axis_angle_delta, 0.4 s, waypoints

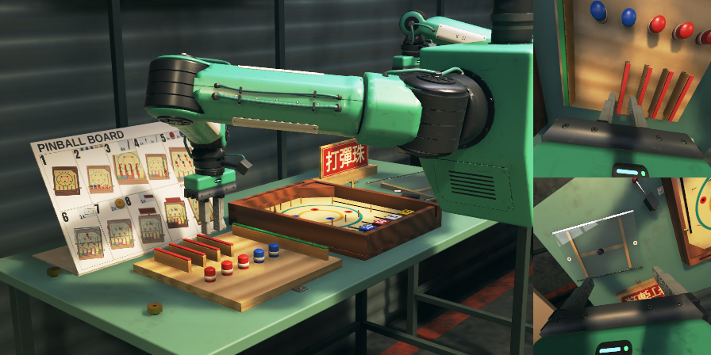R 556 -505 248, 0 0 -100, 29 96 0, 110. L 602 236 49, 0 0 -100, 2 100 0, 25. Base. Camera -506 1270 519, 66 -72 -23, -74 -67 -2

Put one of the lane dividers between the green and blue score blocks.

right position: 0.0 0.0 0.0
left position: 0.0 0.0 -2.7
